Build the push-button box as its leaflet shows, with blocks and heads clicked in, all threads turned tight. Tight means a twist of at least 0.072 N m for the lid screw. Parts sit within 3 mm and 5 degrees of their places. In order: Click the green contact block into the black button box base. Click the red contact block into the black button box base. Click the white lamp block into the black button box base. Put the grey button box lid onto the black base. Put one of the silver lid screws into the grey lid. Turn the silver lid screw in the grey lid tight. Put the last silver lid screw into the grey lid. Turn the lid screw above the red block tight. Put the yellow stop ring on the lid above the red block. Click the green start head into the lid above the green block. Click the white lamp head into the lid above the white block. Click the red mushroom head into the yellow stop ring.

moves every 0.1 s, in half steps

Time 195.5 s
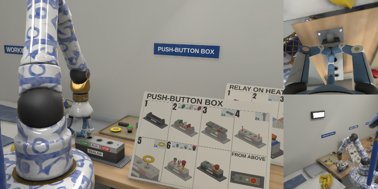C514 R442602491500600500591500541004t500492631i511504632m493506631e429472446

R500504496498512500500t500513489i476491480m518486482
R500504496500516500500t500514488i475491478m518486480
R500504496500518500500
R500504496498516500500t500515487i474491477m519485479
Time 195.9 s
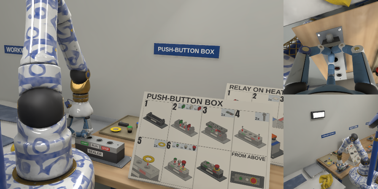C514 R442602491500600500595500532004t500492631i511504632m493506631e429472446

R500504496498512500500
R500504496500508500500i473490476m519484478
R500504496500508500500t501516486i472490474m520483477
R500504496498508500500
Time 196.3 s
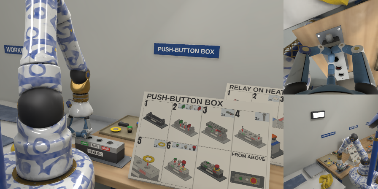C514 R442602491499600500596501527004t500492631i512504632m493506631e429472446

R500504496498510500500t501517485i471490473m520483476
R500504496498510500500i471490472m521482475
R500504496500508500500
R500504496500508498500t501518483i470490470m522482473
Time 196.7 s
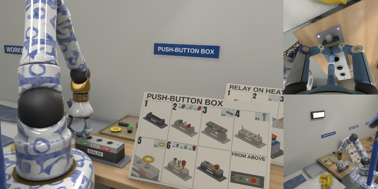C514 R442602491499600499598501522004t500492631i512504632m493506631e428473446

R500504496498508498500
R500504496498508500500t501519483i469489469m522481472
R500504496498510500500
R500504496500510500500t501519482i469489468m523481471
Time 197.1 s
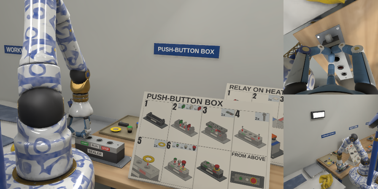C514 R442602491500600499598500517004t500492631i512504632m493506631e427473446

R500504496500508500500
R500504496498508500500
R500504496498508500500
R500504496498510500500
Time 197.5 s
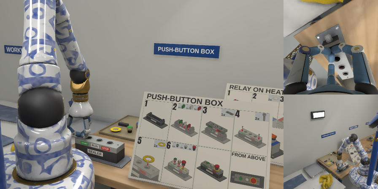C514 R442602491500600499599500513004t500492631i512504632m493506631e427473446

R500504496500510500500t501519482i468490468m522480471
R500504496500508500500
R500504496498508500500
R500504496498508500500
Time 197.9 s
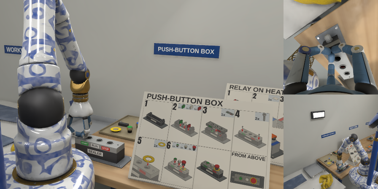C514 R442602491500600499600500508004t500492631i512504632m493506631e427473446

R500504496498510500500
R500504496500510500500
R500504496500508500500
R500500500500500500500
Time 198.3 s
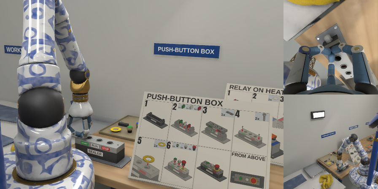C514 R442602491500600500600500504004t500492631i512504632m493506631e427473446

hold
Rt501519482i468491467m522479471
Rt501519482
Rt501519482
Rt501516486i472491473m520483476
Rt500507495i488496492m508492493
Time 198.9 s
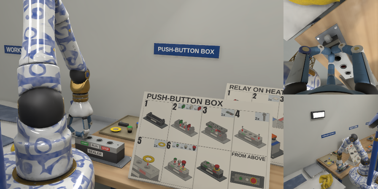C514 R442602491500600499600500505004t500492631i511504632m493506632e427473446

Rt500499500i500500501m500500501
Ri501501500m499501500
Rt500498500i502501500m498501500
Rt500497500i502502500m497502500
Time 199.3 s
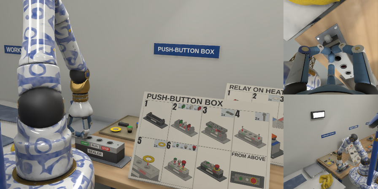C514 R442602491500600499600500505006t500490631i512504632m492507632e427473446

Rt500494500i504503500m495503500
Rt500494501i505505501m495502501
Ri504505501m496501501
Ri503505501
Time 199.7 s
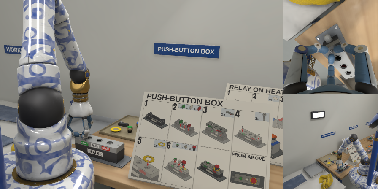C514 R442602491500600499600500505017t500484632i516508632m487509632e426473446

R500496500m498499501
R500474502
R502444506502500500500i499499500
R507424522512498497500i497498500
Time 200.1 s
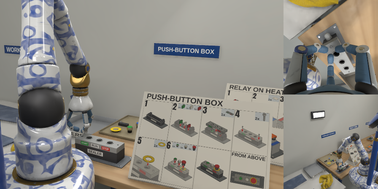C514 R442594492500600501600500505019t500484632i517510633m486508633e427471442

R513420543522498497500
R516436565530500496500i498498500
R519458577536500494500
R521474581538498494500
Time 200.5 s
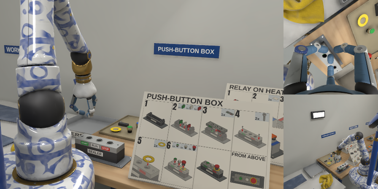C514 R446582506503597523600496505017t500484632i514508633m486508633e431467433

R521478579538498494500
R521478581540500496500
R521478581540498496500
R521478577540498494500
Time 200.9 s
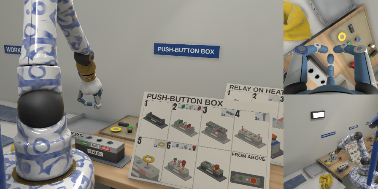C514 R450577524506587548599491505017t500484632i514508633m486508633e433467435

R518480573538500494500
R518482569534500496500
R518482567534498496500
R518480565534498496500
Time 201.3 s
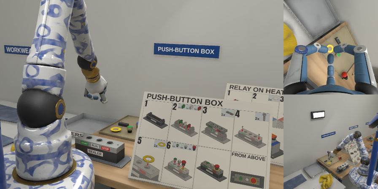C514 R454573539509573568599486502017t500484632i514508633m486508633e444469439

R514480559530500496500
R507486546524500499500
R501494524
R502498508
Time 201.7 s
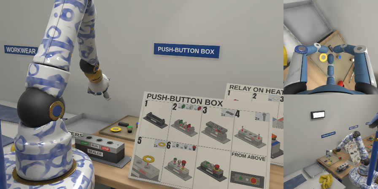C514 R456571547510564576599485500017t500484632i514508633m486508633e453472443

hold
hold
B501499500
B508496500
B517492501
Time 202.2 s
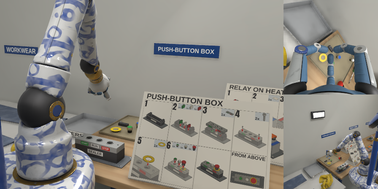C514 R456571547510563577599484500017t500484632i514508633m486508633e454472444

B522489501
B520490501
B511495500
hold
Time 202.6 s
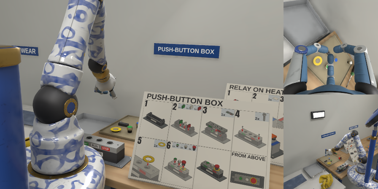C514 R462571554509564577599485501017t500484632i514508633m486508633e460472450

hold
hold
R502500502
hold
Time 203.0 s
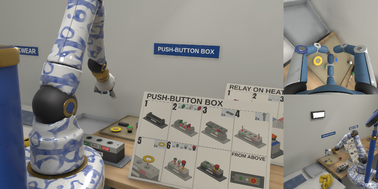C514 R462571554510564577599485500017t500484632i514508633m486508633e459472450

hold
hold
R506508506490500501500
R511518511480500501500
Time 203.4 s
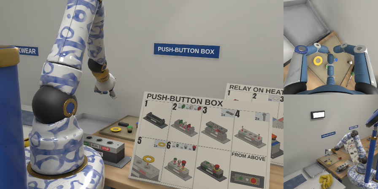C514 R462571554509565575599485501017t500484632i514508633m486508633e459472451

R513526515470498504500
R515530519466498504500
R517528521464498504500
R517526523464498502500
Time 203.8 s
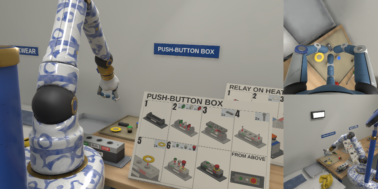C514 R465578558506581558599489506017t500484632i514508633m486508633e446476460

R521528521462498502500
R521530519462500502500
R521532519462500502500
R519532521464498504500
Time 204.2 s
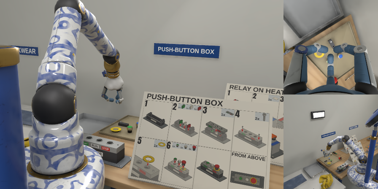C514 R469584562504594535599492509017t500484632i514508633m486508633e441486473

R519532521464498504500
R521534521464498504500
R519548519464498504500
R517562517468500504500
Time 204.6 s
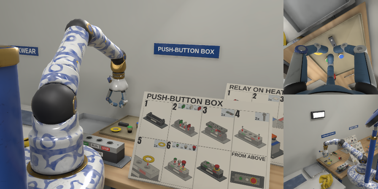C514 R473592565501600509599498512017t500484632i514508633m486508633e445504487

R511566511482500501500
R504558506494500500500
R498532500
hold
